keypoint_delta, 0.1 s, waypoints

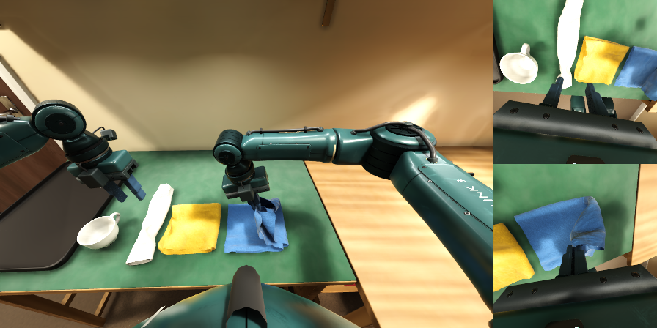R 28 403 298, 30 95 0, 95 -30 0, 2. L -293 337 277, 16 99 0, 99 -16 -1, 43. Base. Head 0 40. Camera 1310, 0 64 77, 100 0 0

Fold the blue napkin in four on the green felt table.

R492507500494501500503499500 L501501500500499499500499500 B500500500 E500502
